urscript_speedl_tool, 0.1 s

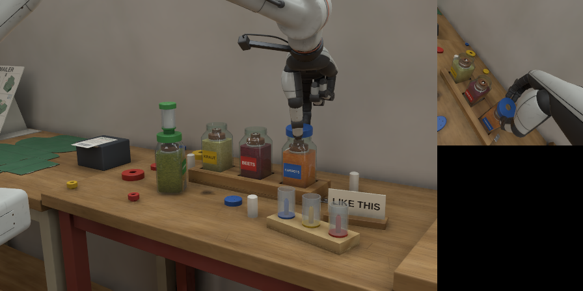R 171 227 1089, 4 99 11, 23 -12 97, 52, tips 21 31 176, 33 104 178, 9 104 177, -14 61 79, -31 60 72. Base. Camera 393, -1 24 97, 100 3 0

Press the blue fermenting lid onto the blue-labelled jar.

speedl(in_tool([-0.005, -0.001, 0.035, 0.21, 0.05, -0.01]), a=5)
rq_move(186)
set_thumb([0.000, 0.000, 0.000])
set_index([0.000, 0.000, 0.000])
set_middle([0.000, 0.000, 0.000])
set_ring([0.000, 0.000, 0.000])
set_little([0.000, 0.000, 0.000])
set_base([0.000, 0.000, 0.00])
